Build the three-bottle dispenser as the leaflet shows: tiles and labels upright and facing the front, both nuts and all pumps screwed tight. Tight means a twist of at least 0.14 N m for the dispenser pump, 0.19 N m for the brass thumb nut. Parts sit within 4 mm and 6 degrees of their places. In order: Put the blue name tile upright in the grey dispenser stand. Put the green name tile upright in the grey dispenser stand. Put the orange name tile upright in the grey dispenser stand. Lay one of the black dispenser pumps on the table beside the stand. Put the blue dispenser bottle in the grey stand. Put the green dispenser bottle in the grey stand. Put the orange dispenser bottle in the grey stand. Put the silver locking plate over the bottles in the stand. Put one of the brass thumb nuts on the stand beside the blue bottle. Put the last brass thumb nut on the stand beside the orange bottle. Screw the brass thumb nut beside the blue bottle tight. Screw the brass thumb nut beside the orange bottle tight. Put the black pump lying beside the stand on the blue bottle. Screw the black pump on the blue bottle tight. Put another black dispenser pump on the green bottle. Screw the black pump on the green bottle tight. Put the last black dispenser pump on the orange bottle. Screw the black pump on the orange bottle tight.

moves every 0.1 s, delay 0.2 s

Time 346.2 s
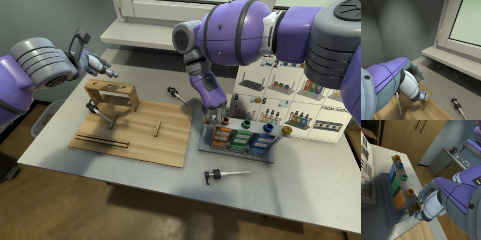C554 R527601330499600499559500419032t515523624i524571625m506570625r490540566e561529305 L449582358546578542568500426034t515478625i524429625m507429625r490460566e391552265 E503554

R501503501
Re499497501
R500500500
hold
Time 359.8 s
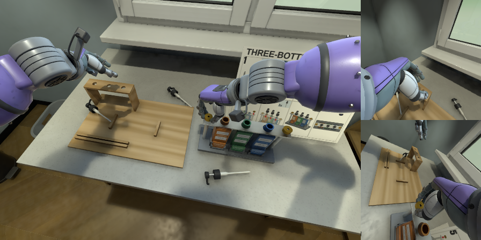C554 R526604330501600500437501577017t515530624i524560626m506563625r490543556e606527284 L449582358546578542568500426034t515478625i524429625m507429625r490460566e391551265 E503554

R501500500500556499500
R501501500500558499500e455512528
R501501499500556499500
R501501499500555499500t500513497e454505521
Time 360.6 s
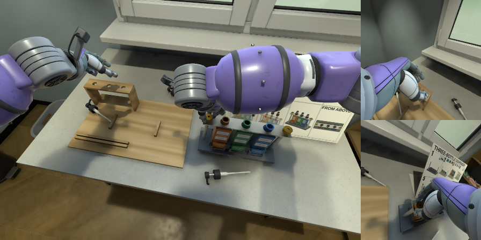C554 R527604331500600500581500558017t516529624i524560626m506562625r490543556e577538300 L449582358546578542568500426034t515478625i524429625m507429625r490460566e391551265 E503554

R500500499500520500500
R500500499500507500500
hold
hold
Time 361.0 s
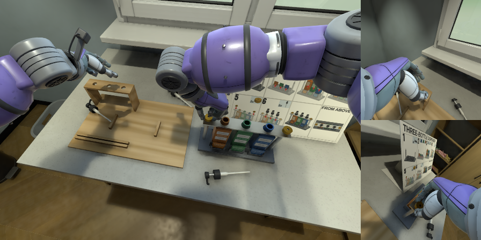C554 R527604331501600500600499509017t515529624i524560626m506562625r490543556e566532303 L449582358546578542568500426034t515478625i524429625m507429625r490460566e391552265 E503554

R500500500500500500500
hold
hold
hold
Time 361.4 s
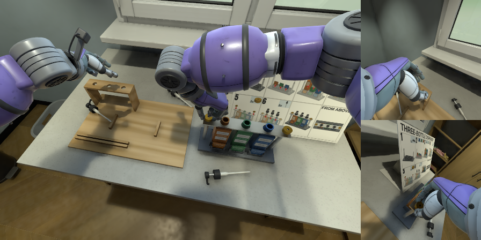C554 R527604331501600500600499506017t515529624i524560625m506562625r490543556e566533304 L449582358546578542568500426034t515478625i524429625m507429625r490460566e391552265 E503554

R500500500500500500500
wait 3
R500500499500498500500t500510497i499494498m500495498
R500500498499496501500t500503499i500498499m500498499
R500500498499496501500t500499500i500501500m500501500
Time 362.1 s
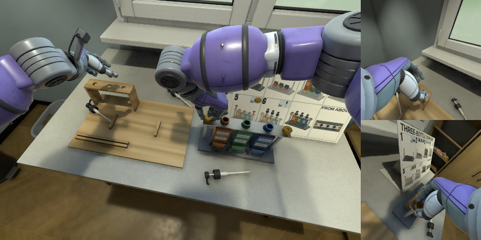C554 R527604331501600500600499506017t515529624i524560625m506562625r490543556e566533304 L449582358546578542568500426034t515478625i524429625m507429625r490460566e391552265 E503554

R500499499500496500500t500499500i500501500
R499494498500488500500t499498500i499502500m500502500e503483500
R499490498500477501500t499498500i500502500m500503500e508474499
R500491499500463501500t499495500i499506500m500506500r500499501e517474496
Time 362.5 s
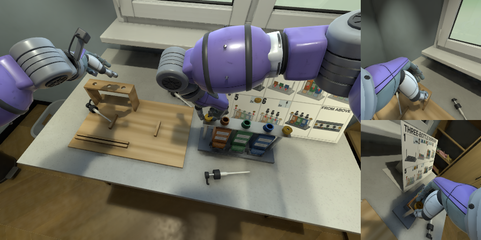C554 R527604330500600500599500514021t516527624i524562626m506563625r490543556e567532303 L449582358546578542568500426034t515478625i524429625m507429625r490460566e391552265 E503554

R501495500500451500500t500497500i500508499m500506500r500499505e527482493
R500498500500445500500i500506500r500497506e536487489
R500499500500444501500r500498506
R500499500500445501500r500499505e542487481
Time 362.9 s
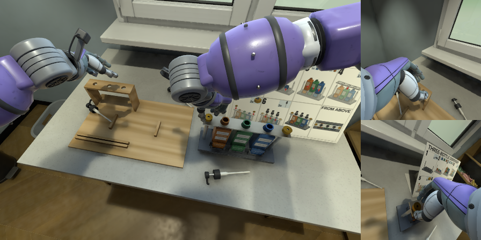C554 R527600330500600499574500567031t515523624i524569625m506570625r490542559e573523302 L449582358546578542568500426034t515478625i524429625m507429625r490460566e391551265 E503554

R500500500500444501500
R500500500500445501500e539488476
R501500500500445501500r500500501
R501500500500445501500
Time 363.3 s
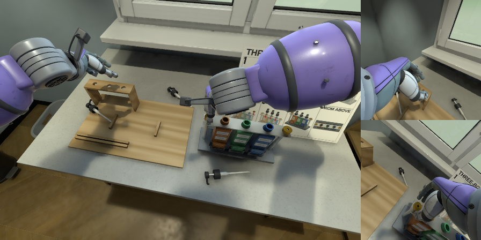C554 R526601330500600499501501600033t515523624i524571626m506570625r490540565e590518295 L449582358546578542568500426034t515478625i524429625m507429625r490460566e391552265 E503554

R500500500500447502500
R500499502500463502500
R500498503500478502500
R500499502500488501500
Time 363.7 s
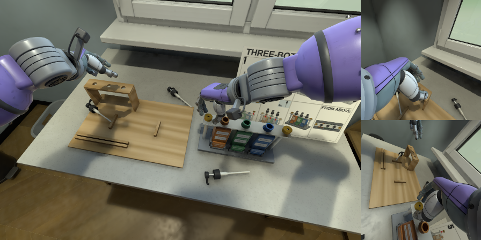C554 R526601329501600499431501572033t515523624i524571626m506570625r490540566e600511287 L449582358546578542568500426034t515478625i524429625m507429625r490460566e391552265 E503554

R501499501500489500500e485484504
R501500501500489500500e490491503
R501500502500490500500
R500500501500489500500e507511499
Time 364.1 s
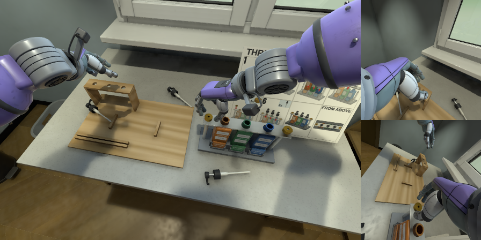C554 R527600329500600499418500557033t515523624i524571626m506570625r490540566e594502288 L449582357546578542568500426034t515478625i524429625m507429625r490460566e391551265 E503554

R499500500500489500500
R499500500500488500500
R500501499500487500500
R500500500500479500500e517541495
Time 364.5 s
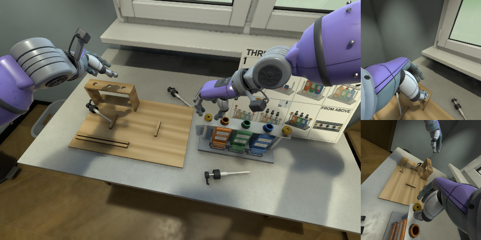C554 R526600330500600500410500543033t515523624i524571626m506570625r490540566e596506288 L449582358546578542568500426034t515478625i524429625m507429625r490460566e391552265 E503554

R500500500500469500500e512550497
R502500500500463501500
R501500501500456501500
R499500500500449500500
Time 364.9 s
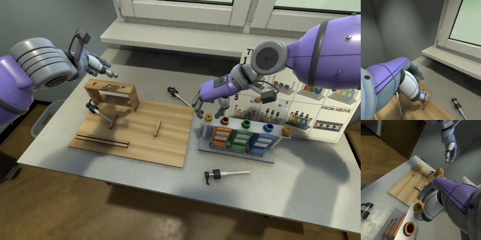C554 R526600330500600499400500508033t515523624i524571626m506570625r490540566e603523287 L449582358546578542568500426034t515478625i524429625m507429625r490460566e391552265 E503554

R498500500500444500500
R499500500500443500500e454507525
R500501500501444500500
R499500500501444500500e450496520
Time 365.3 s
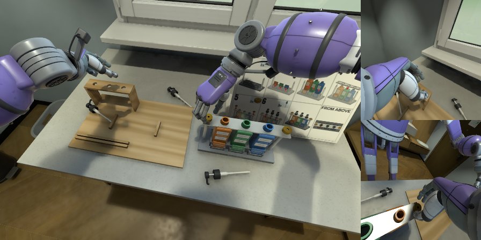C554 R527600330499600499421499438033t515523624i524571626m506570625r490540566e592533294 L449582358546578542568500426034t515478625i524429625m507429625r490460566e391552265 E503554

R499500500501443499500
R500500501501444498500e456492512
R500501501501444498500
R500500501502444499500e472489506
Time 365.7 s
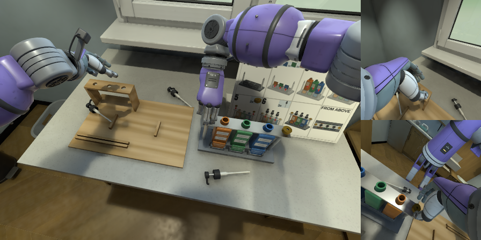C554 R526601330498600499491499400033t515523624i524571626m506570625r490540566e573534302 L449582358546578542568500426034t515478625i524429625m507429625r490460566e391552265 E503554

R500503501501452499500
R501506501501463499500
R500508501501479499500
R500507501
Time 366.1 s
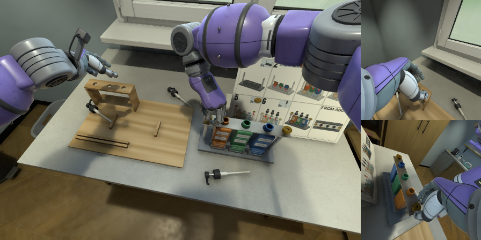C554 R526601330499600499561500421033t515523624i524571626m506570625r490540566e561531305 L449582358546578542568500426034t515478625i524429625m507429625r490460566e391552265 E503554

R500505500
hold
hold
hold
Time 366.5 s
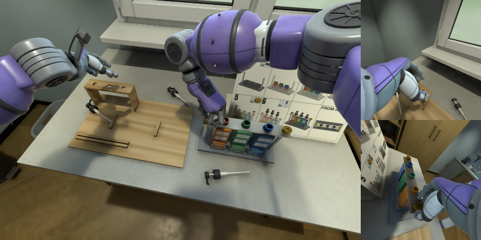C554 R526604330500600499570500429033t515523624i524571626m506570625r490540566e560531305 L449582358546578542568500426034t515478625i524429625m507429625r490460566e391552265 E503554

Rt500505500i500494500m500495500
hold
Rt500505500i500493500m500495500
Rt500502500i500493500m500495500
Rt500499500i500493500m500495500
Ri500498499m500495500
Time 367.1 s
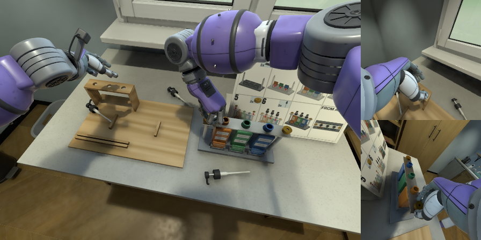C554 R526604330500600500570500429024t515527625i524565626m506566625r490540566e560531305 L449582358546578542568500426034t515478625i524429625m507429625r490460566e391552265 E503554

R500500500500506500500m500495500
R500500500500518500500t500507499i499495499m500499499
R500500500500531500500t501511498i498492499m500497498r500501498e506504499
R500500501500544500500r500500497
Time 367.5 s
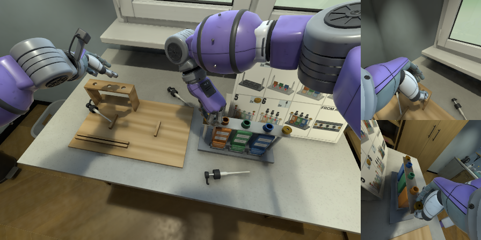C554 R527604330500600500568500426021t515525625i524562626m506561626r490540566e560532305 L449582358546578542568500426034t515478625i524429625m507429625r490460566e391552265 E503554

R500500500500553500500t502511497i498492497m500496498r500500497e523507496
R500500500500556501500r500500497
R500500500500556501500t503512497i499491497m499495498r500500497e540503491
R500500500500557500500t503514496r500500497
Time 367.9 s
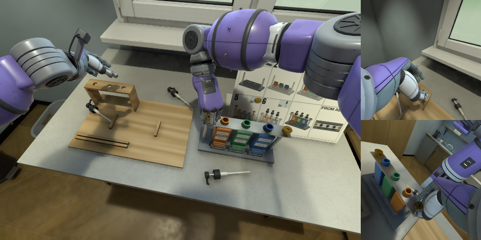C554 R527604330500600500514500401018t514528624i524560626m506561625r490540563e565534304 L449582358546578542568500426034t515478625i524429625m507429625r490460566e391552265 E503554

R501500500500556500500i498490497r500500497e548498482
R501500500500556501500t504514496m500495498r500501497
R501500500500557501500e549492474
R501500499500556501500r500501498
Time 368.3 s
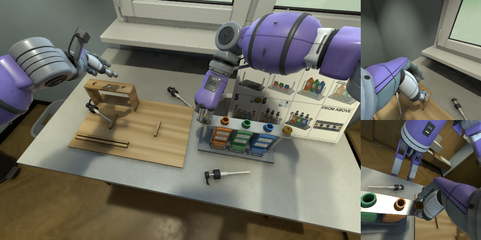C554 R526604330501600500438501422017t513528624i525560626m506560625r490540559e583535298 L449582358546578542568500426034t515478625i524429625m507429625r490460566e391552265 E503554

R501500499501553500500
R502500499501546500500e523477483
R501500499501540500500r500501499
R501500499501534500500e498459499
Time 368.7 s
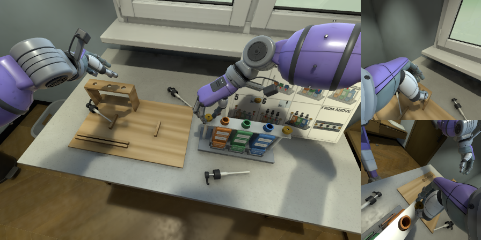C554 R526604330501600500400501492017t513529624i525560626m506561625r490542557e601531289 L449582358546578542568500426034t515478625i524429625m507429625r490460566e391552265 E503554

R501500498500527501500
R501500497500522500500t504513497i497488496e493477502
R501501497500520500500e504502497
R500501497500520500500
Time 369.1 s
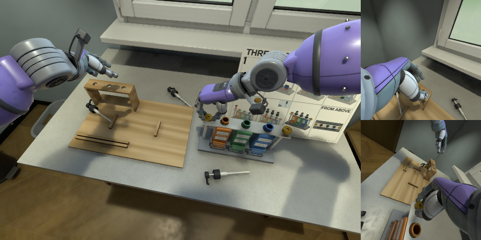C554 R526604331500600500409500542017t514529624i525560626m506561625r490543556e601516287 L449582358546578542568500426034t515478625i524429625m507429625r490460566e391552265 E503554

R500501497500523499500e515533491
R500501497500534498500e512544492
R501501498500548499500
R501501498501555499500
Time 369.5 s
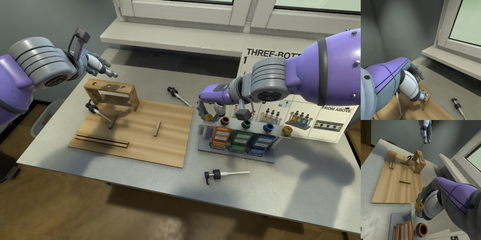C554 R526604330500600500427500568017t513529624i524560626m506561625r490543556e605522285 L449582358546578542568500426034t515478625i524429625m507429625r490460566e391551265 E503554

R500501498501556499500e471522521
R500501498501556499500
R500501498500557499500e455513527
R500501498500557499500
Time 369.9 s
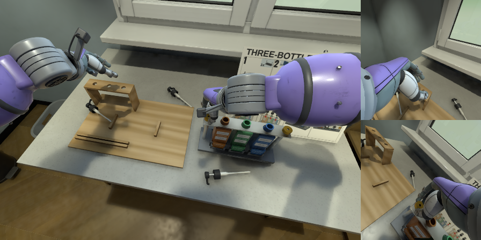C554 R527604330500600500493500600017t515530624i524561626m506561625r490543556e600535289 L449582358546578542568500426034t515478625i524429625m507429625r490460566e391552265 E503554

R499501498500557498500e451503523
R499501498499555498500e452487521
R499500498499554498500e454477518
R499500498499545499500e464478512
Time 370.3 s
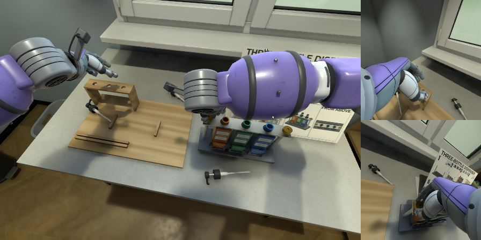C554 R527604330499600500569501572017t515529624i524561626m506561625r490543556e582540298 L449582358546578542568500426034t515478625i524429625m507429625r490460566e391552265 E503554

R499500498500534499500t502512497i497487495m500496499e475486507
R499500498500520499500
R499500499
hold
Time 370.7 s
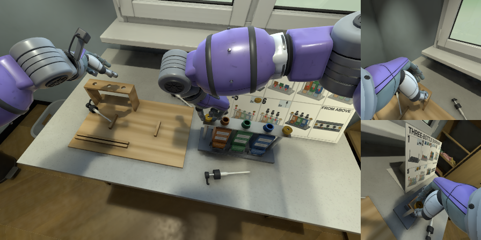C554 R527604330500600500599500514017t516529624i524561626m506561625r490543556e567532303 L449582358546578542568500426034t515478625i524429625m507429625r490460566e391552265 E503554

hold
hold
R499500499499498500500t500506498i499494498m500498499
R499500499499497500500t500499500i500499500m500499500
R499500499500497500500i500501500m500501500
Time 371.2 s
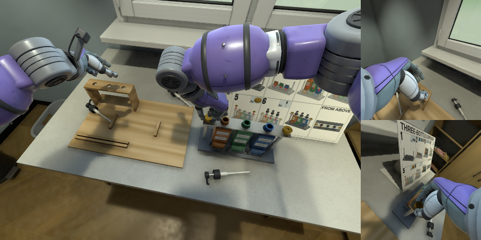C554 R527604330500600500600500507017t516529624i524561626m506560625r490543556e566532304 L449582358546578542568500426034t515478625i524429625m507429625r490460566e391552265 E503554

R499499499500495500500t500499500i500501500m500502500
R499495499500487500500t500498500i499502500m500503500
R499490500500476500500t500497500i499502500m500503500
R500491500500462500500t500494500i499508499m500508500r500499504e518480496
